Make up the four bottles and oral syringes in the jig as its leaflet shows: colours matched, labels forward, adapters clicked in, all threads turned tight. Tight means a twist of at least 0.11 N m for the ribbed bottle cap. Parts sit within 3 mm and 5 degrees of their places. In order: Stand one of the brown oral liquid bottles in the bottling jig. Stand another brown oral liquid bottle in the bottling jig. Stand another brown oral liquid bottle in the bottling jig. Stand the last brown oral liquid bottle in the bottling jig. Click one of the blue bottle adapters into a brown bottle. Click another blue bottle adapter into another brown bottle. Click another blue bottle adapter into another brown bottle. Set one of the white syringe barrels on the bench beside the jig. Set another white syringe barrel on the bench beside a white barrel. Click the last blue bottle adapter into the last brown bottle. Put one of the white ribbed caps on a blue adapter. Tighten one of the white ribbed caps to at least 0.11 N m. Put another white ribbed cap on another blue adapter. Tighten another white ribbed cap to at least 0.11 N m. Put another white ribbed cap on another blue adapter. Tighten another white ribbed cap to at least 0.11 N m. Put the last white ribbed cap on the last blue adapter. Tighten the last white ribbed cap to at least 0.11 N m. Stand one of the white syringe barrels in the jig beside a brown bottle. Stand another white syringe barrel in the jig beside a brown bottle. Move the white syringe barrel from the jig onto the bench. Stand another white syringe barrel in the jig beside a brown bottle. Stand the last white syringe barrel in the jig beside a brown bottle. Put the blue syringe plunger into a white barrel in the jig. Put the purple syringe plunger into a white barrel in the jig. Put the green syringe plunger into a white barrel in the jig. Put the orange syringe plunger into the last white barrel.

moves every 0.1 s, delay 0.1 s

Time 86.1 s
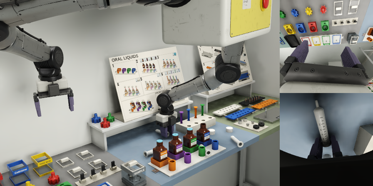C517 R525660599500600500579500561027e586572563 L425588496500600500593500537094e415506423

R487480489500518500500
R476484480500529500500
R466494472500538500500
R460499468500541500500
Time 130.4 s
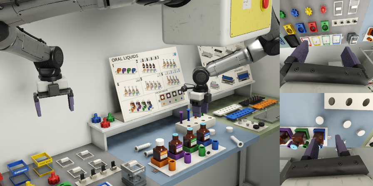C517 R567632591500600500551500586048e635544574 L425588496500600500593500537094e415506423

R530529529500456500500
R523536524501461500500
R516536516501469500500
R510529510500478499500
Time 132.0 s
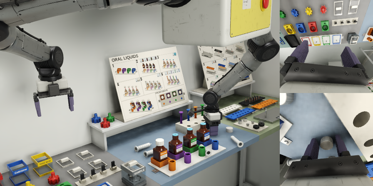C517 R580661602500600500487500599048e624553572 L425588496500600500593500537094e415506423

R500499500500500500460
R501499500500500500460
hold
R500500500500500500461
hold
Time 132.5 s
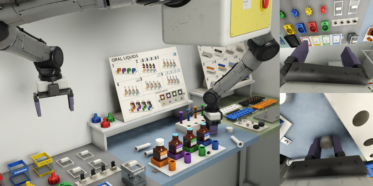C517 R580661602500600500487500599032e625553572 L425588496500600500593500537094e415506423

hold
hold
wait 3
R497485497500493500500
R494469493500485500500
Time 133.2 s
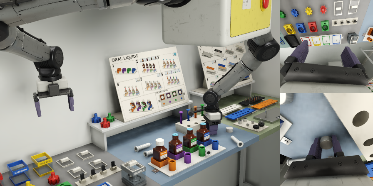C517 R579659601500600500483500599031e626552573 L425588496500600500593500537094e415506423

R490456489500473500500
R484452482500462500500
R477455476500454500500
R473462472499451500500
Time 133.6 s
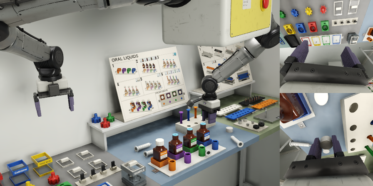C517 R574642596500600501444499583031e631541579 L425588496500600500593500537094e415506423

R470472468499450500500
R468481467500449500500
R465490464500449500500
R464495463500449500500
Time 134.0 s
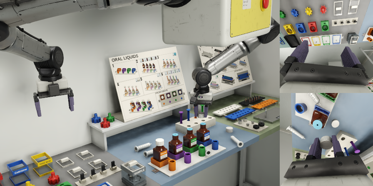C517 R562631582500600501403500522031e629537583 L425588496500600500593500537094e415506423

R464498463500450500500
R465499464500450500500
R465499464500450500500
R464499463500449500500
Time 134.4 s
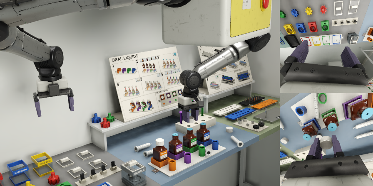C517 R545630564500600500419500442031e615547584 L425588496500600500593500537094e415506423

R464499463500450500500
R466500465500452500500
R475506473500461500500
R483512482500472500500
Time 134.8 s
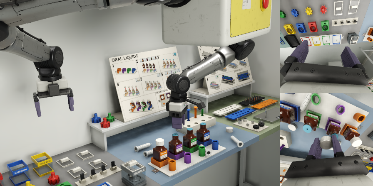C517 R532630549500600500474500404031e600554583 L425588496500600500593500537094e415506423

R492509491500485500500
hold
hold
hold
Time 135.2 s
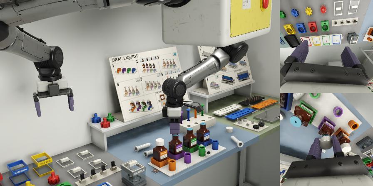C517 R530633547500600501487500401031e596556583 L425588496500600500593500537094e415506423

R499501501501500507500
R499501501501500513500
R501501501501500510500
R500500501
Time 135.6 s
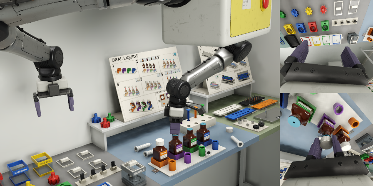C517 R530633547488599501487500401031e601555582 L426588496500600500593500537094e415506423

hold
R499502499
R500504500
R500504500
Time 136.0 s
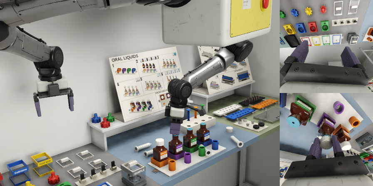C517 R529634547487599502487500401031e601555582 L425588496500600500593500537094e415506423

R501505500
R501506500
hold
hold
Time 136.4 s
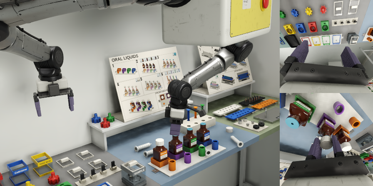C517 R529634547487599501487500401031e601555582 L425588496500600500593500537094e415506423

R500501500
R500498500
R500497500
R500498501500500499500
R500501500
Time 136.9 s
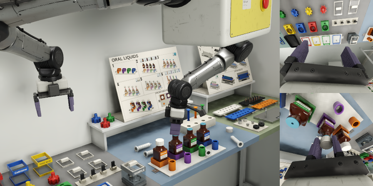C517 R529634547487599502487500401031e601555582 L425588496500600500593500537094e415506423

R500503500
R500505500
R500505500
R500505500
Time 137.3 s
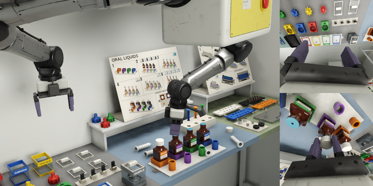C517 R529634547488599501487500401031e600555582 L425588496500600500593500537094e415506423

hold
hold
R501501500
R501498500
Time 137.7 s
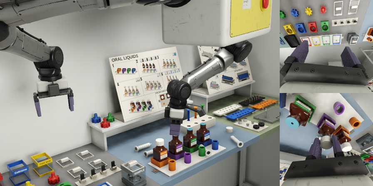C517 R529634547488599501487500401031e600555582 L425588496500600500593500537094e415506423

R501497500500500498500
R500498500499500496500e497502498
R500501500
R500503499
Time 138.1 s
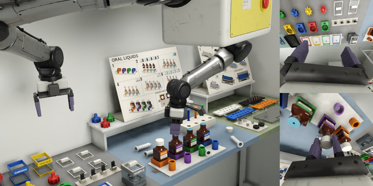C517 R529634547492600501487500401031e600556582 L425588496500600500593500537094e415506423

R500504500500500499500
R500505500
hold
hold
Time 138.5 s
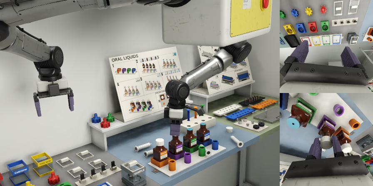C517 R529635547493600500487499401031e599556581 L425588496500600500593500537094e415506423

R500501500
R500498500
R499497500501500501500
hold
R499500500
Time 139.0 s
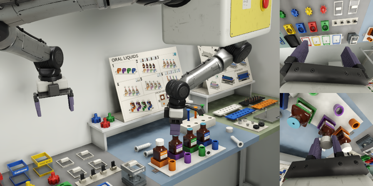C517 R529634547492600501487500401031e599556582 L425588496500600500593500537094e415506423

R499503500
R499504500
R500505500
hold
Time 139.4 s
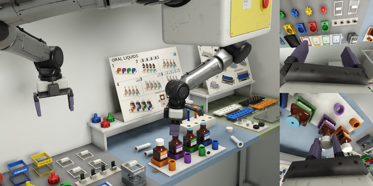C517 R529635547492600501487500401031e599556581 L425588496500600500593500537094e415506423

hold
R500501500
R500498500
R501497500500500500500
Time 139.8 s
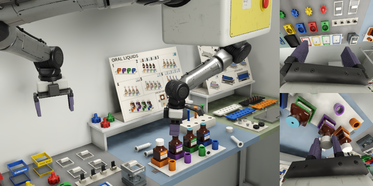C517 R529634547492600501487500401031e599556581 L425588496500600500593500537094e415506423

R501498501499500499500
hold
R500503500500500499500
R500505500
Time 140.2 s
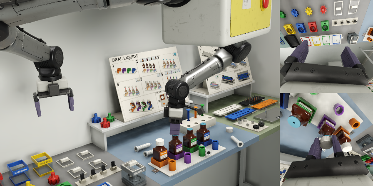C517 R529634547493600500487499401031e599556582 L425588496500600500593500537094e415506423

R500505500
R500504500
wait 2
R500501500
R500498500
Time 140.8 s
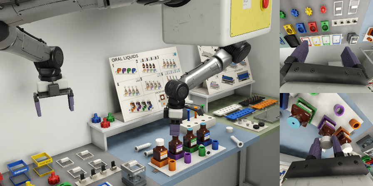C517 R529635547494600500487500401031e598556582 L425588496500600500593500537094e415506423

R500497499
hold
R499500499
R500502499
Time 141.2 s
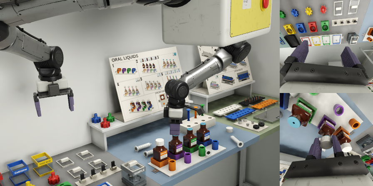C517 R529634547494600501487500401031e599556582 L425588496500600500593500537094e415506423

R500504500
R500505500
R500504500
hold
hold
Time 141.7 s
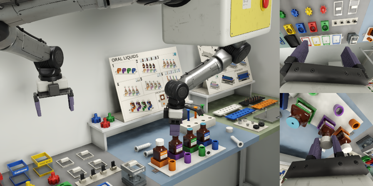C517 R529635547494600501487500401031e598556581 L425588496500600500593500537094e415506423

R500501500
R500498500
R501497500
hold
R501500501
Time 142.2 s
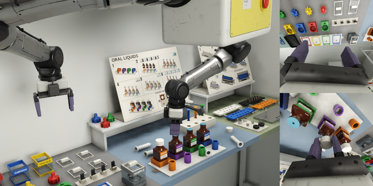C517 R529634547494600501487500401031e599556582 L425588496500600500593500537094e415506423

R501503500
R500505500
R500505500
R500503500
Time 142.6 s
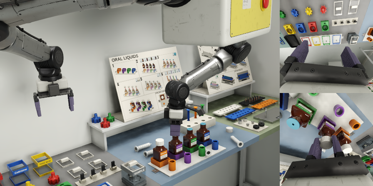C517 R529635547493600501487500401031e599556582 L425588496500600500593500537094e415506423

hold
hold
R500496500
R501491500
hold
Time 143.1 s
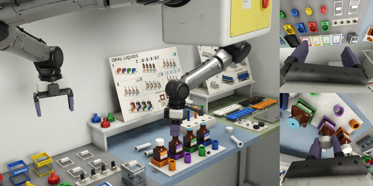C517 R530634547494600501487500401031e599555582 L425588496500600500593500537094e415506423

R500497500
hold
hold
R500501500499500496500
R500501499499500493500
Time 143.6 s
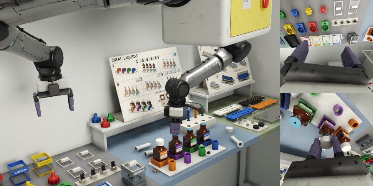C517 R530633547494600501487500401031e598555582 L425588496500600500593500537094e415506423

R499502499
R500502499
R501503500
R500503500
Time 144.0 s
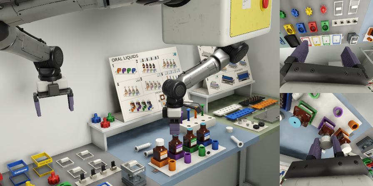C517 R530634546500600500487500401031e596556582 L425588496500600500593500537094e415506423

R500503500
R501504500
R500505500
R500505500
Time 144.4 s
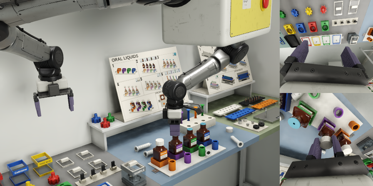C517 R530635547500600500487500401031e596557581 L425588496500600500593500537094e415506423

hold
R500501500
hold
hold
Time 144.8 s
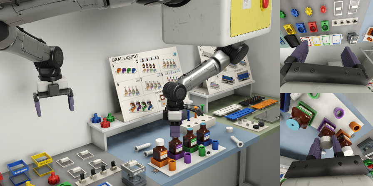C517 R530636547500600500487500401031e596557581 L425588496500600500593500537094e415506423

R500503500
R500505500500504500500
R499504500500525500500
R500503500500547499500
R500503500500558500500
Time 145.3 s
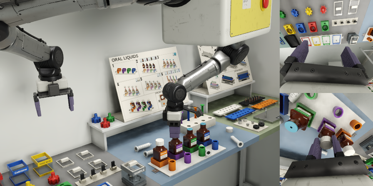C517 R530637547500600500464500407031e598559578 L425588496500600500593500537094e415506423

R500503500500560500500e515516476
R500503501499561500500
R500503501499560500500
R500503501500561501500
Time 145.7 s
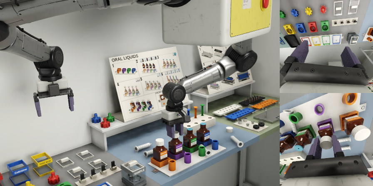C517 R530637547500600500409500458031e603564571 L425588496500600500593500537094e415506423

R500503500500561501500
R500503501500560501500e511517465
R500503501500560501500
R500503501500561501500
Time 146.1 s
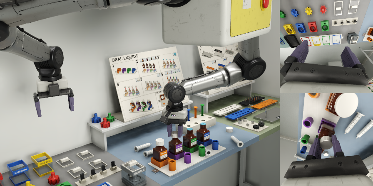C517 R530637547501600500415501553031e609572555 L425588496500600500593500537094e415506423

R500503502500561501500
R500503502501560501500
R500503501501561500500
R500503501501561500500
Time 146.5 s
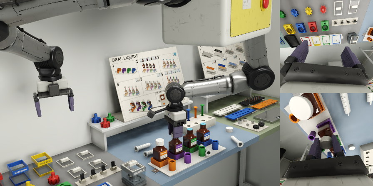C517 R530637547500600499487501599031e610578537 L425588496500600500593500537094e415506423

R500503502501561500500e490512447
R501503502501561500500
R501503501500561500500
R501503501500560500500
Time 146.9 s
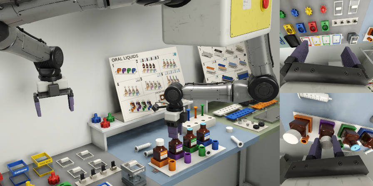C517 R530638547500600499568500573031e605582515 L425588496500600500593500537094e415506423

R501503501501561500500
R501503501501561500500
R501503501500560500500
R501503500500560500500e470495466
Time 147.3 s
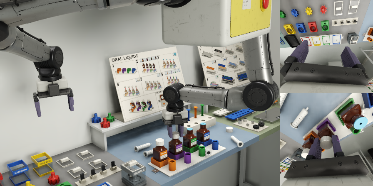C517 R530638546500600500600500504031e596583499 L425588496500600500593500537094e415506423

R500503500500561500500e485497484
R500503500500561500500e496499497
R500503500500561500500e499499500
R500503500500561500500e500500501
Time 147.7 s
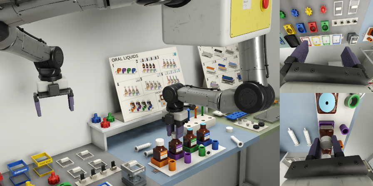C517 R530638546500600500558500419031e588581490 L425588496500600500593500537094e415506423

R500503500500560500500e499500500
R500503500500556500500e501501503
R499503500500548500500e501501503
R499503500500530500500e500501502
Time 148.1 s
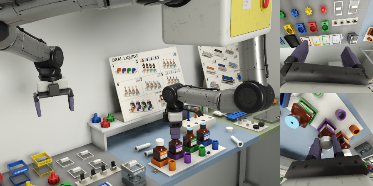C517 R530638547500600500479500402031e588581491 L425588496500600500593500537094e415506423

R499503500500512501500
hold
hold
R499500500500500500500
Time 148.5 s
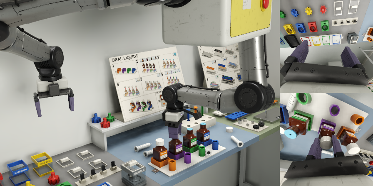C517 R530638547500600500461500408031e588581490 L426588496500600500593500537094e415506423

hold
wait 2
R500500500500500500510
hold
hold
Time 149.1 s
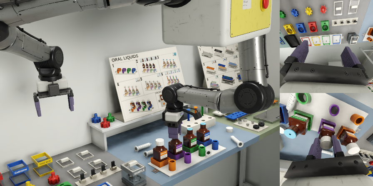C517 R530638546500600500462500408031e588581490 L425588496500600500593500537094e415506423

hold
R500500500500499500500
R500500500500481500500
R500500500500458500500e528505529
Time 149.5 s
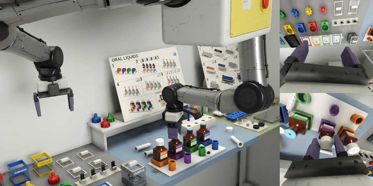C517 R529638546500600500465500406041e590582492 L425588496500600500593500537094e415506423

R502500501500446500500
R502500501500444500500e533502545
R500500499499443501500
R501500500499442500500
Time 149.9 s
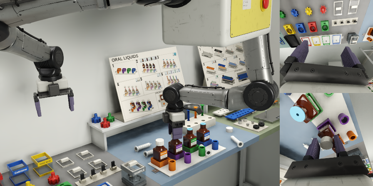C517 R530638546500600500541500409041e603583511 L425588496500600500593500537094e415506423

R501500500500443500500e521494550
R500500501500443501500
R501500501500443501500
R501500501500443500500
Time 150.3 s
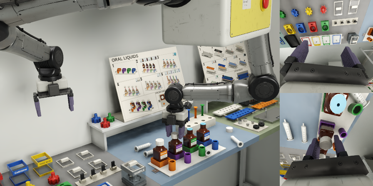C517 R530638547500600500596500471041e610579532 L425588496500600500593500537094e415506423

R500500500500443500500
R500500501499443500500e501486546
R500500501499443500500
R500500502500443500500
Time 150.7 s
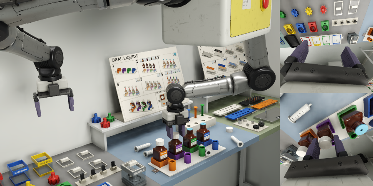C517 R530638547500600500585500553041e610574551 L425588496500600500593500537094e415506423

R499500501500444500500
R499500500500443500500
R499500501500443500500
R499500501500443500500
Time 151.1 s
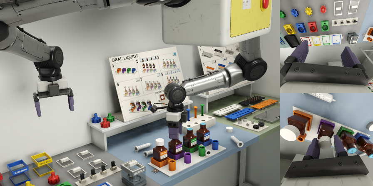C517 R530638547500600500517500599041e606568564 L425588496500600500593500537094e415506423

R499500500500443500500
R500500500499443500500
R499500500499443500500
R499500501500443500500
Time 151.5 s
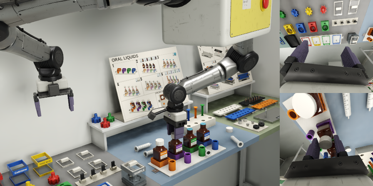C517 R530638547500600500437500578041e601562575 L425588496500600500593500537094e415506423

R499499499500443500500
R500500499500443500500
R500500500500443500500
R499500500500443500500
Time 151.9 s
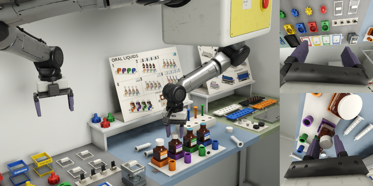C517 R530638547500600500401500515041e596558580 L425588496500600500593500537094e415506423

R499499499500443501500
R499500499500443500500
R500500499500443500500e480485515
R500500499500443500500
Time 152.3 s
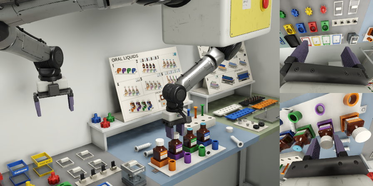C517 R530638547500600500431500428041e587551588 L425588496500600500593500537094e415506423

R500500499500443500500
R501500499500444500460
R501499500500462500460
R500499500500484500460
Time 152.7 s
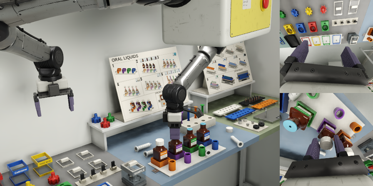C517 R530638546500600500497500400041e580546592 L425588496500600500593500537094e415506423

R500500499499497500460
hold
hold
hold
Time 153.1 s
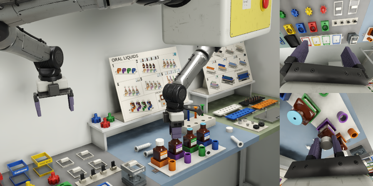C517 R530638547500600500511500401031e579545593 L425588496500600500593500537094e415506423

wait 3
R499501500500525500500
R499501500500549500500
R499501500500559500500
R499501501500560500500
